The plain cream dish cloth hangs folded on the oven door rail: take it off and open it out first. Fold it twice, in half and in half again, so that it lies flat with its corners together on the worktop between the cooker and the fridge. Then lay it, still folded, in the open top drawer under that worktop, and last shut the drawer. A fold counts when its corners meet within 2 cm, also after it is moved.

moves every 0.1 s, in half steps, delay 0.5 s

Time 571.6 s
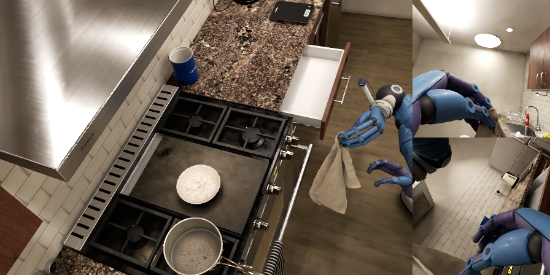C552 R596798413405469500500500600049t515509644i523573642m506574642r489574638e664848506 L564741416410525463485560579000t513463643i523454642m506452642r490458638e694770372

hold
hold
hold
hold
R502494502
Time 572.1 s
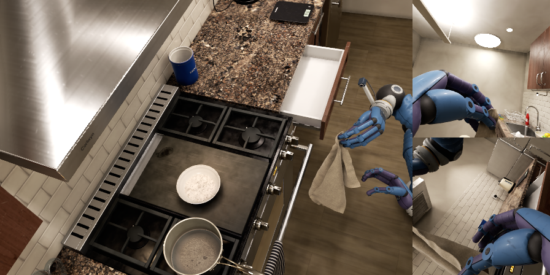C552 R589797405405470507507500600049t515509644i523573642m506574642r489574638e666838493 L564741416410525464485560579000t513463643i523454642m506452642r490458638e694770372

L502496504
hold
hold
hold
hold
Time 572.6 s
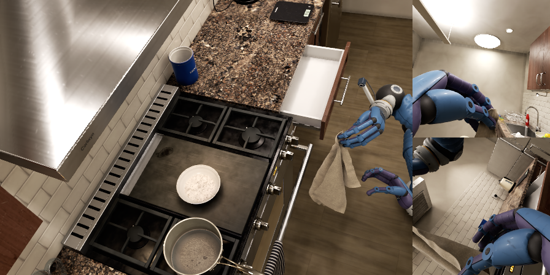C552 R589797405405471506506500600049t515509644i523573642m506574642r489574638e666838493 L563741416410525463485560578000t513463643i523454642m506452642r490458638e694770372

R484492503i500499500m500499500r500499500e490482497
R466488504t500503500i500497500m500497500r500497500e480466497
R458486506t500504501m500499500e478460497
R460486506t500500499i500499500m500499500e478460497
R460486506t500502500i500499500m500498500r500498500e478460497
R462486504t500502500i500498500m500499500e482460495
R478488503t500510501i500494499m500497499r500494500e492474492
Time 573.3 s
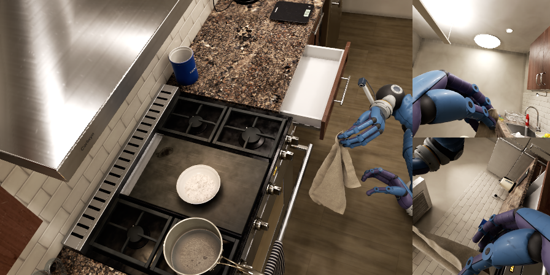C552 R588796405405471506506500600049t515509644i523573642m506574642r489574638e665837493 L564741416410525463485560578000t513463643i523454642m506452642r490458638e694770372

Rt500501500i500499500m500499500r500499500
Ri500501500r500501500
R502496504t500500499i500500501m500499501r500498500
Rt500504500i500496500m500496500r500494500
Rt500505500i500495500m500495500
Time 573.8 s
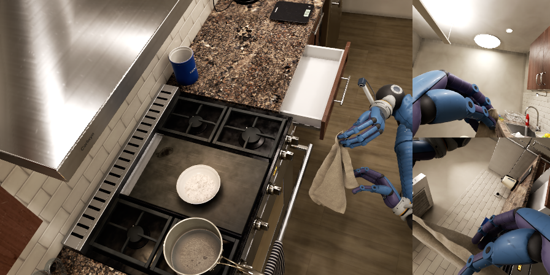C552 R578794406405470506507500600044t515512644i523570642m506571642r489571638e658826494 L563741417410525463485560578000t513463643i523454642m506452642r490458638e694770372

Rt500505500i500495500m500495500r500494500
Rt500505500i500495500m500495500r500494500
Rt500505500i500495500m500495500r500494500
Rt500505500i500495500m500495500r500494500
Rt500505500i500495500m500495500r500494500
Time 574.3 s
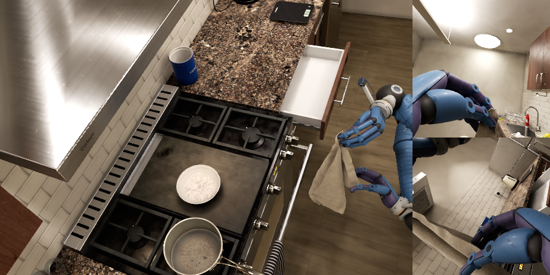C552 R576793406405471506506500600035t515517644i523567642m506568642r489565638e657825494 L564741416410525463485560578000t513463643i523454642m506452642r490458638e694770372

Rt500505500i500495500m500495500r500494500
Rt500504500i500495500m500495500r500494500
Rt500504500i500495500m500495500r500494500
Rt500504499i500495500m500495500
Ri500495500m500495500r500494500
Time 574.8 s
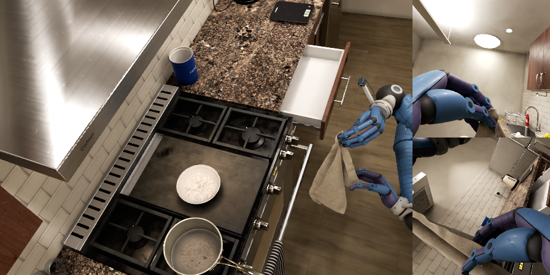C552 R576793406405471506506500600021t515524644i523559642m506560642r489557638e657826494 L563741417410525463485560578000t513463643i523454642m506452642r490458638e694770372

Rt500504499i500495500m500495500
Rt500505500i500494500m500494500
Rt500501500i500493499m500494499
Rm500493499
Rt500508500i498495497m500497498
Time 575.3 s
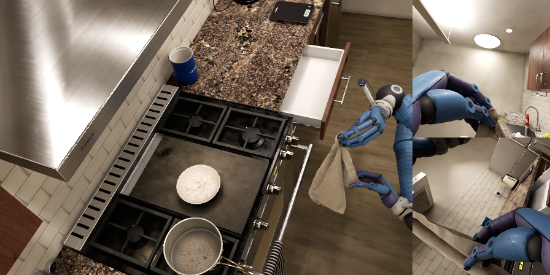C552 R576793406405471506506500600004t515531644i523550642m506551642r489547638e657826494 L563741417410525463485560578000t513463643i523454642m506452642r490458638e694770372

Rt501517499i497492496m499496497
Rt501524497i496489494m499494495
hold
hold
hold
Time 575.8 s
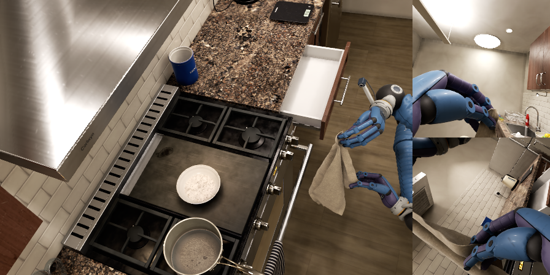C552 R576793406405471506506500600000t515531644i524546644m506547643r489542638e657826494 L563741416410525463485560578000t513463643i523454642m506452642r490458638e694770372

hold
hold
hold
hold
hold
